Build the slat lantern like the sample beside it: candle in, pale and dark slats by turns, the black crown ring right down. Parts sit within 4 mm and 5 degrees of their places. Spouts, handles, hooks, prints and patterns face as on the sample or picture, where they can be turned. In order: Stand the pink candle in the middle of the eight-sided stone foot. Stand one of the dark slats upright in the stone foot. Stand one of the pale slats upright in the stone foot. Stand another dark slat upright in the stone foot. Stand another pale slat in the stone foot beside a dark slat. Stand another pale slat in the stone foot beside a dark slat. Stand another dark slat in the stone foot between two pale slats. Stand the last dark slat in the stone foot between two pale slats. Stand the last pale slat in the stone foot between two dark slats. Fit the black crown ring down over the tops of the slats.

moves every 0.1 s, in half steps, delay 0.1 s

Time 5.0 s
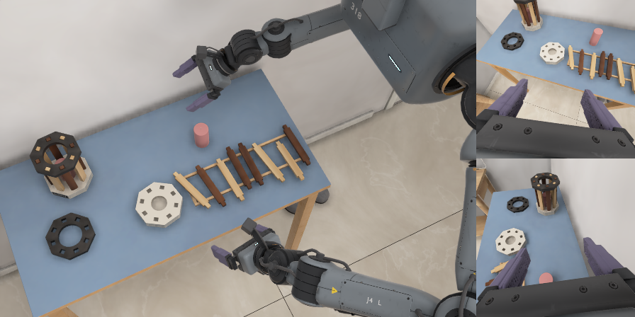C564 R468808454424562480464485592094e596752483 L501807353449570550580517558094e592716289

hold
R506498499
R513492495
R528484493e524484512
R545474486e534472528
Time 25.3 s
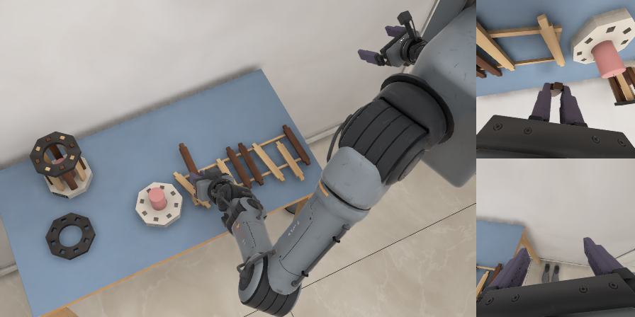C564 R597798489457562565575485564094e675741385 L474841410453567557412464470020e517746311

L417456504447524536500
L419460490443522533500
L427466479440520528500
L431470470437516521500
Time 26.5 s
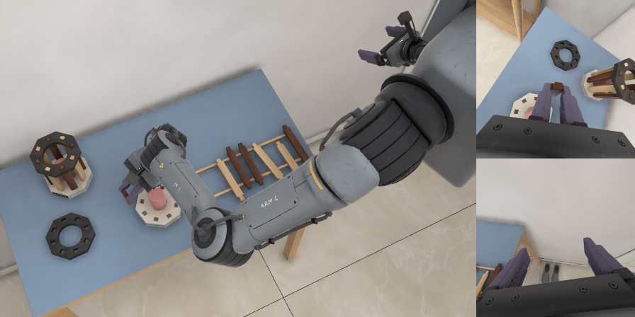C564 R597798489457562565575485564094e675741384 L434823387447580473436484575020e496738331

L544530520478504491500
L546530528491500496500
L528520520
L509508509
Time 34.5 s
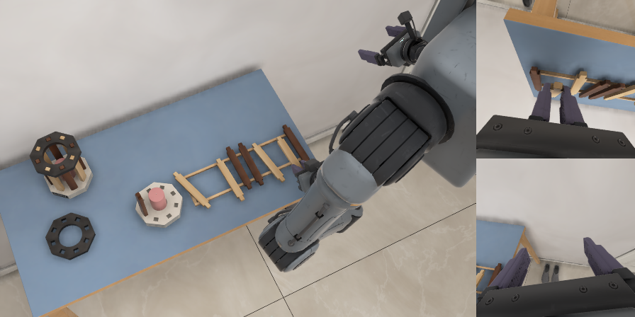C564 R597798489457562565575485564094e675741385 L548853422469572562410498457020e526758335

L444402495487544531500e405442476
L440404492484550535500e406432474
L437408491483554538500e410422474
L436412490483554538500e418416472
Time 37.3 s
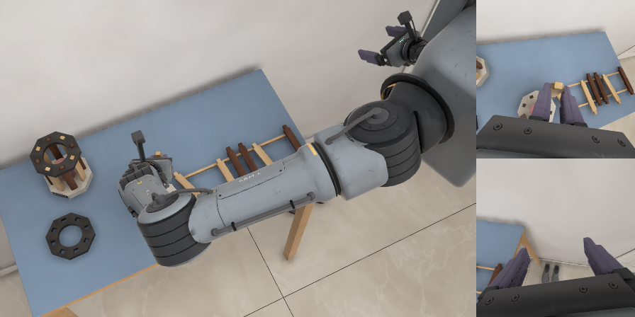C564 R597798489457562565575485564094e675741384 L453817408507577563600495496020e477703324

L495552498500506504500
L499532498
L499514498
hold
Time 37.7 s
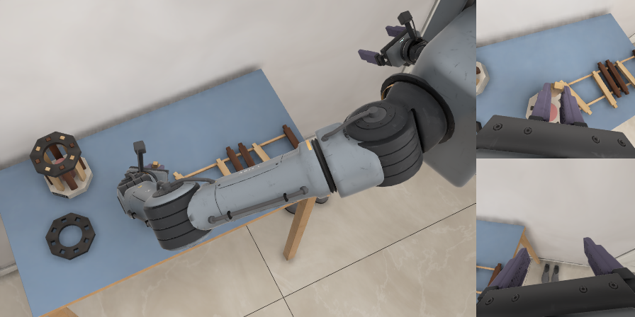C564 R597798489457562565575485564094e675741384 L451828407508578562599500488020e478711332

L498500501
hold
hold
L501506502
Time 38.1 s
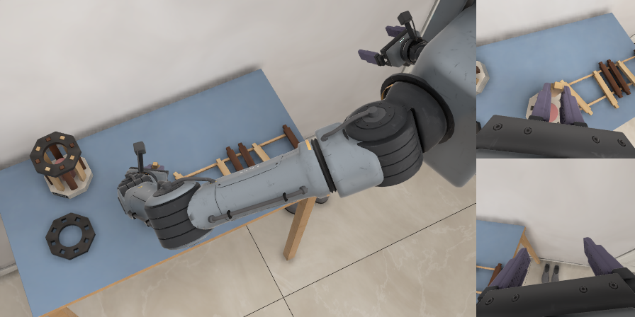C564 R597798489457562565575485564094e675741385 L451829407507578562599500489020e478711332

L500512504
L498518505
L499520503
L500518500
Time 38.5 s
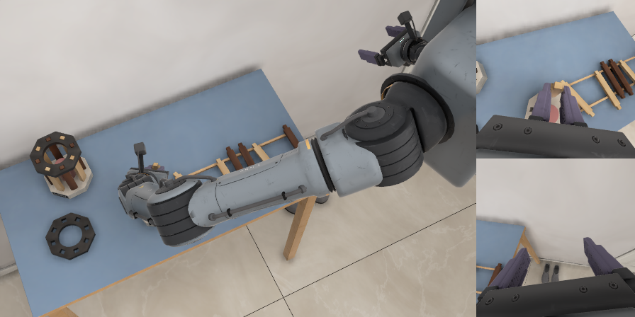C564 R597798489457562565575485564094e675741385 L451832408508578562599499488020e479714334

L500518500
L500516500
L500512500
L500508500
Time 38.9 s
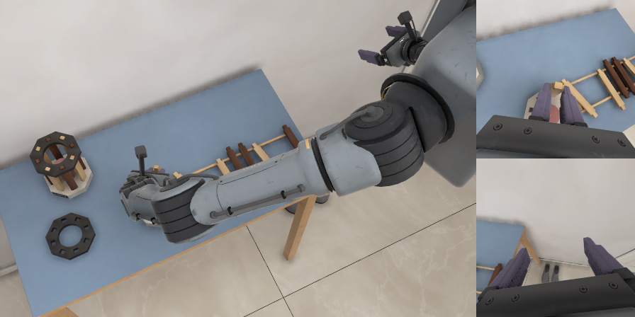C564 R597798489457562565575485564094e675741385 L451835408508578562599500489020e480717336

hold
hold
L500502500498500501512
hold
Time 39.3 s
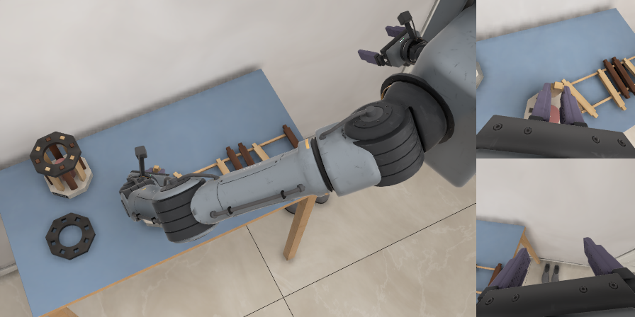C564 R597798489457562565575485564094e675741385 L451836408508578562599499488020e480718337

hold
hold
hold
hold
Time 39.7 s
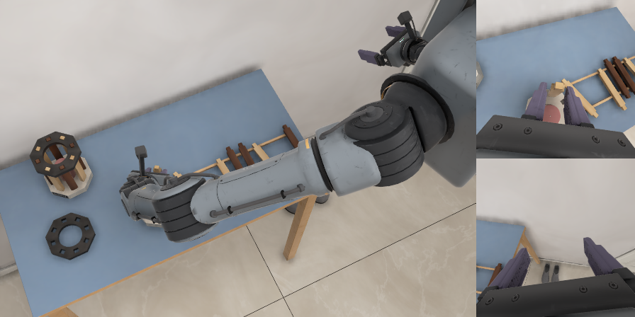C564 R597798489457562565575485564094e675741385 L451836408508578562599500488032e480718337

L501498497
L500492491
L498480483
L495462469
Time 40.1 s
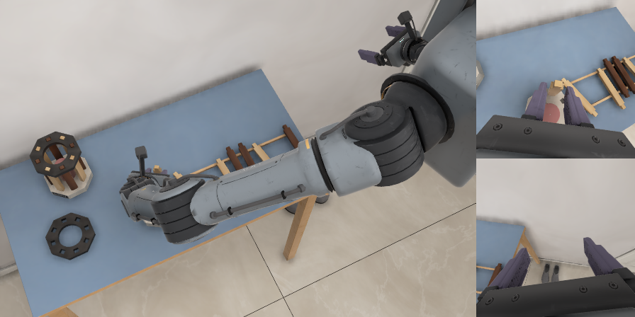C564 R597798489457562565575485564094e675741385 L451835407507578562599500489032e480717336

L499446458501496497500
L519448461502480486500e496450439
L543460478503464474500
L564482501503452467500
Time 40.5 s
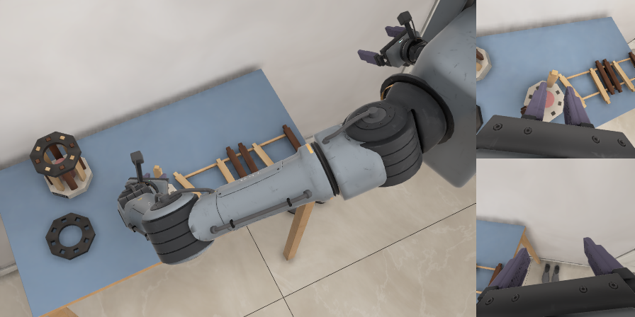C564 R597798489457562565575485564094e675741385 L453824399506577563600493499032e479707325

L571502516503446462500
L574512523504444460500
L573512524503442458500
L574512523503442458500
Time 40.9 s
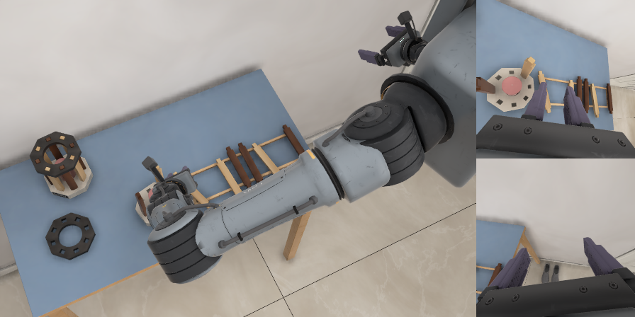C564 R597798489457562565575485564094e675741384 L469824403501575567586465538032e481708318

L574512523506444459500
L574514523506444459500
L574514523506444459500
L573514524509446460500e515536508
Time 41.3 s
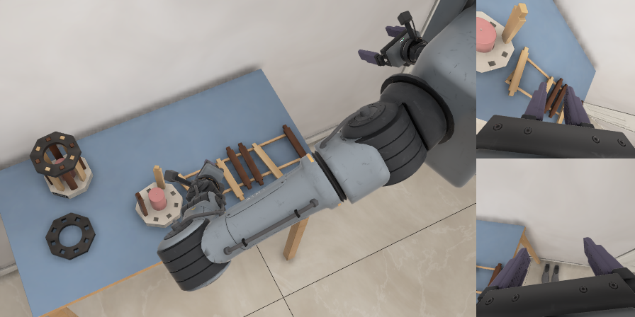C564 R597798489457562565575485564094e675741384 L485827408495573569547441566032e484714316

L572514522510446459500
L574516523510444457500
L574516523511444456500
L574516523512446458500
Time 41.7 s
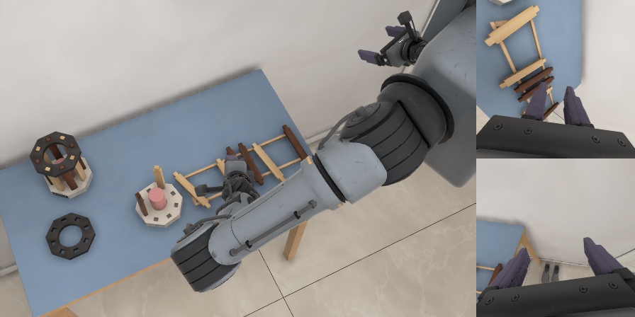C564 R597798489457562565575485564094e675741384 L502831413489570570495429570032e489723318

L573516521512448458500
L574516523514446457500
L573518524515446459500e550560515
L574518523517448458500e556558517
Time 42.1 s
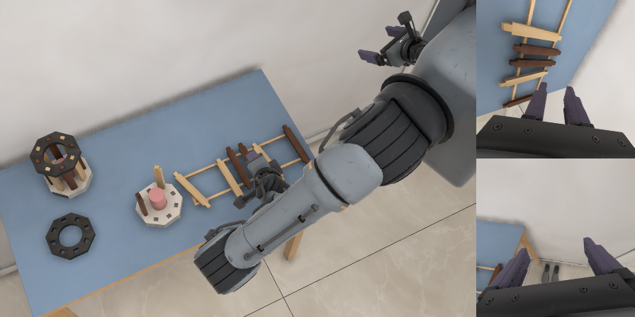C564 R597798489457562565575485564094e675741384 L518834418482568571446432550032e498735320

L572518522519448457500e564558515
L573520521519448457500
L573520521519448459500
L574520523519450459500
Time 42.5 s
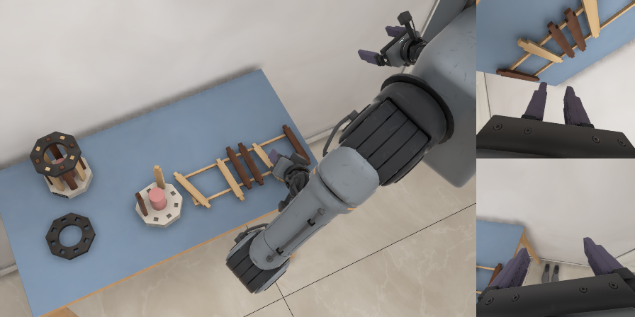C564 R597798489457562565575485564094e675741384 L534838423475565572413452513032e512748323

L573520521521450458500
L572520522521450458500
L571522520520452461500e594534526
L556532521518460469500e582526533
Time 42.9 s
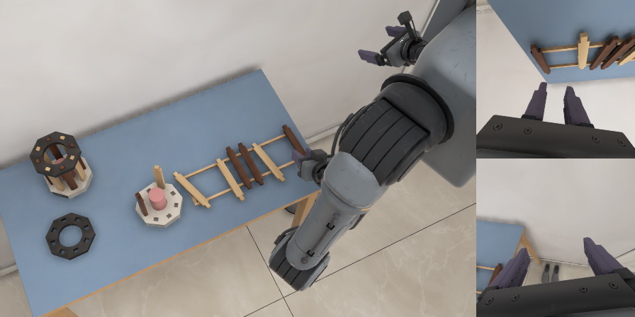C564 R597798489457563565575485564094e675741384 L550843427468563571406483472032e532759327

L536542522512472476500
L515538517507486487500
L503528510503494496500
L497516504
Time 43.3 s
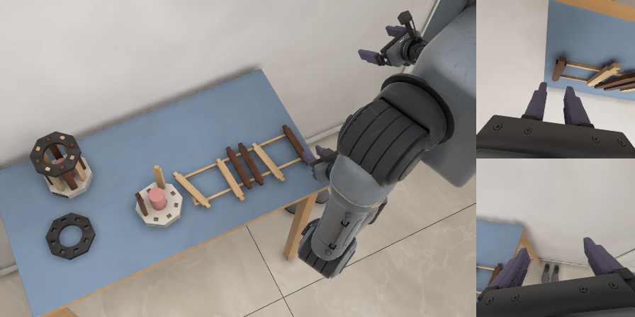C564 R597798489457562565575485564094e675741384 L557851431464562570411500454032e547763334

hold
hold
hold
L498506501
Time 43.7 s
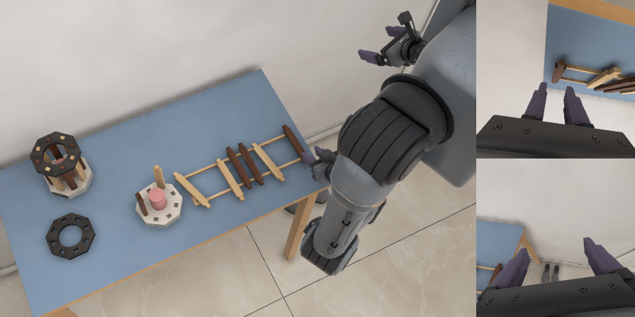C564 R597798489457562565575485564094e675741384 L557852432463562570411500454032e548764335

L496514504
L491526509
L490536512
L490538512
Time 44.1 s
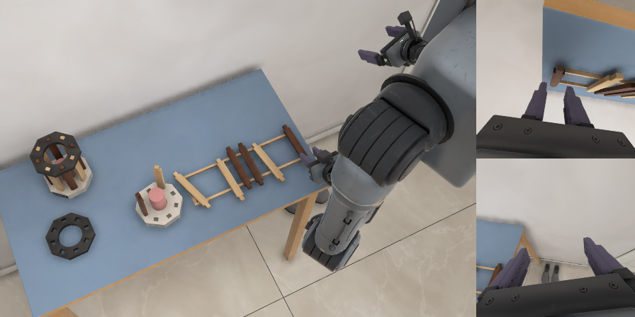C564 R597798489457562565575485564094e675741384 L555857433463561570411500454032e549764337

L495532512
L497524508
L497514504
L498506501
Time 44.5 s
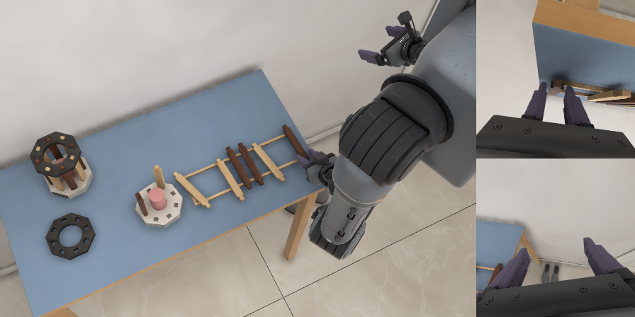C564 R597798489457562565575485564094e675741384 L554863435463561570411500454032e553765344

hold
hold
hold
L500500500500500500468
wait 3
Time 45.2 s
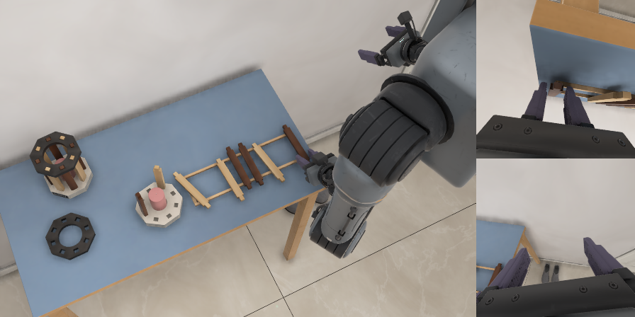C564 R597798489457562565575485564094e675741384 L554863435464562570411500454032e554765344

hold
hold
L500494500
L500482500
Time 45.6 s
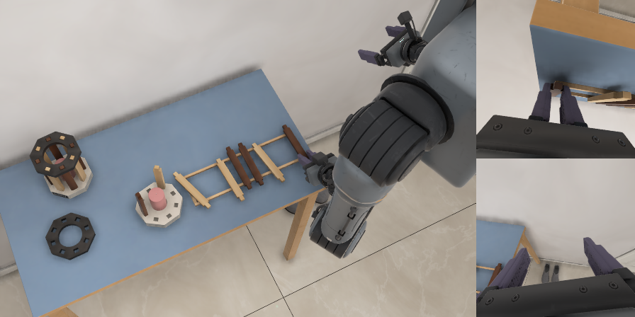C564 R597798489457562565575485564094e675741384 L554863435464562570411500454020e554765344

L496464497496502502500
L490440494494504505500e453492461
L469434484485510519500e440488461
L443444473471518535500e438486471
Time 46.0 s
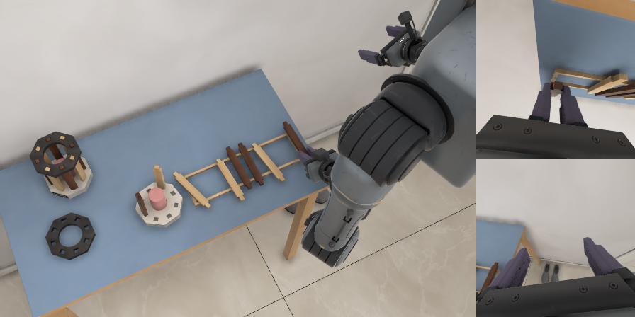C564 R597798489457562565575485564094e675741385 L553855435464563569411497455020e547764338

L427458463460524545500e438486480
L422464461457526549500e443486489
L421468459457528549500e446484491
L422470461456530545500e445480494
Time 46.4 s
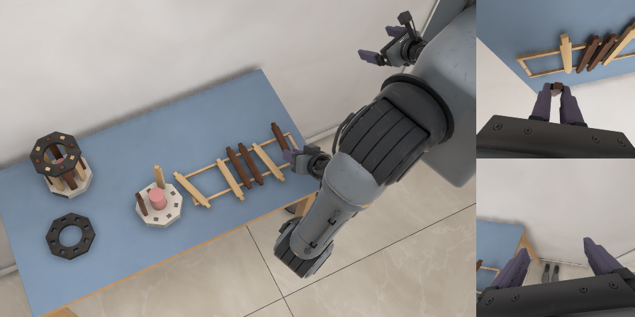C564 R597798489457562565575485564094e675741385 L539845427454568558411460477020e534761333

L421470459455534543500e442476491
L421470459453536540500e438472489
L423472458453538535500e436466488
L422472461454540532500e434460484
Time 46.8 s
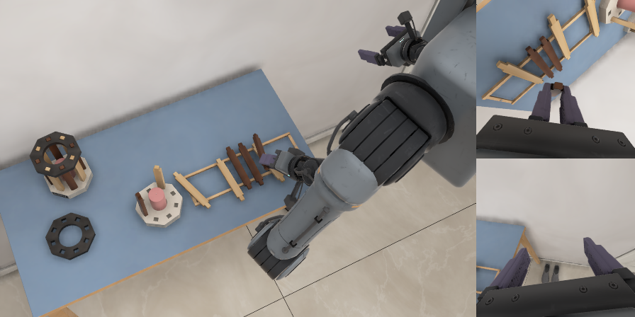C564 R597798489457562565575485564094e675741385 L522838418445569547429432517020e520755331

L422472461453542531500e432454481
L424472460455546530500
L423474463458548528500
L425474462459550525500
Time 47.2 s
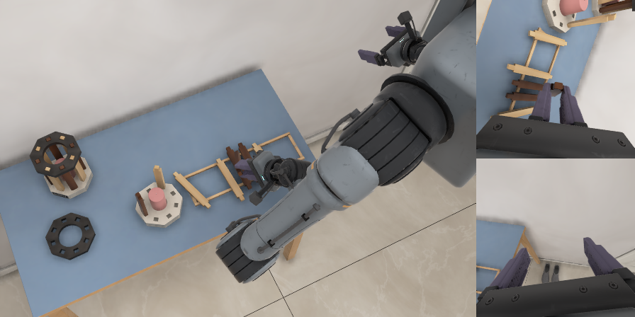C564 R597798489457562565575485564094e675741385 L504832409442571540459432561020e505745326

L426474464460552523500
L426476464462554522500
L427478463463556521500
L427478463465558520500
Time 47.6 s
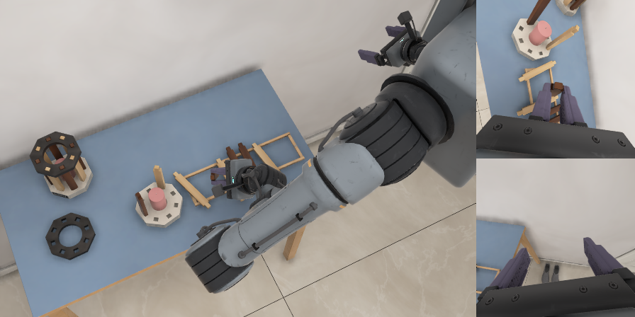C564 R597798489457562565575485564094e675741385 L488826401445573540500452588020e493729318

L428478465467558519500
L429478466471560519500
L431480466473560518500
L431482466473560518500
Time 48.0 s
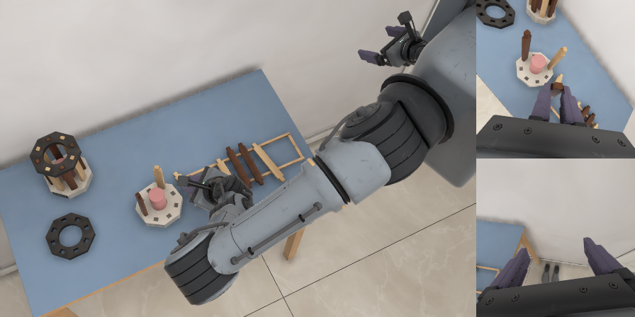C564 R597798489457562565575485564094e675741385 L472821393453576545546478586020e487713310

L443502471477552516500
L461534480486536512500
L481550489492518506500e493520526
L494542496496506502500e495522525
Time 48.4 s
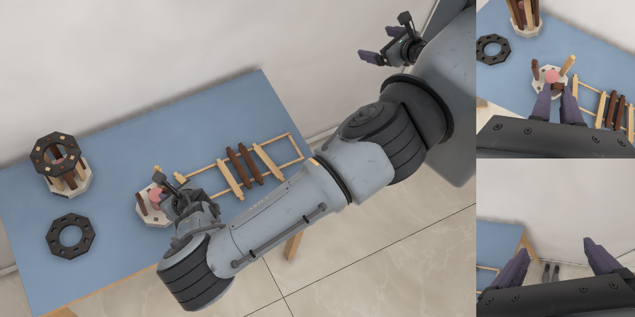C564 R597798489457562565575485564094e675741384 L459823387461578549577498564020e486706307

L496522502
hold
L502502499
hold
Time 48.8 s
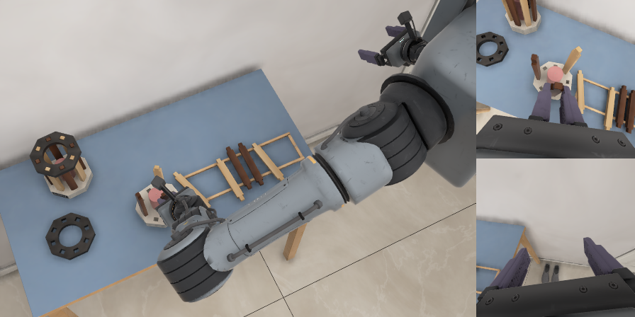C564 R597798489457562565575485564094e675741384 L458829386462579548579500562020e485710311

L500500500
L498504501
L496510502
L497514504
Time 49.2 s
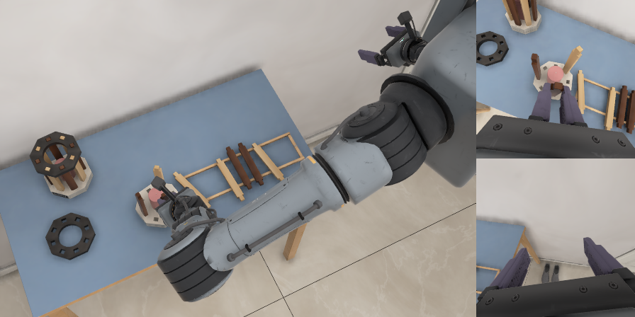C564 R597798489457562565575485564094e675741384 L458829386462579548579500562020e485710311

L497518504
L499518503
L500518500
L500516500
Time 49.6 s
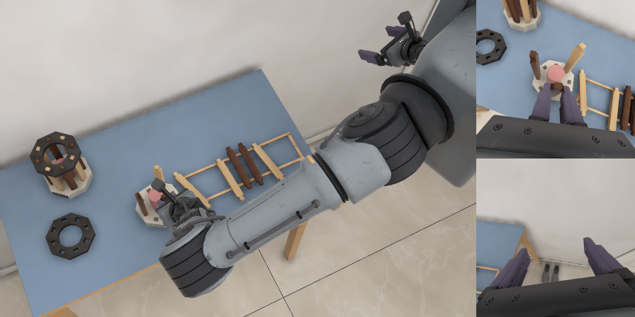C564 R597798489457562565575485564094e675741384 L458833387462579548579500562020e485713313

L500516500
L500510500
hold
L501504497
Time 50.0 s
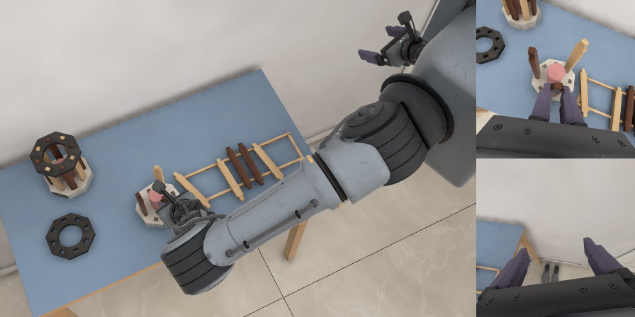C564 R597798489457562565575485564094e675741384 L458836387462579549579500562020e486715315

hold
hold
L502504499498500501512
hold
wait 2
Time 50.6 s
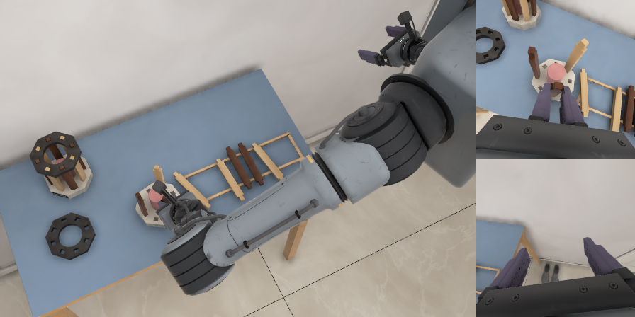C564 R597798489457562565575485564094e675741384 L458836387462578549579500562022e486715315

hold
hold
L501494497
L506486490
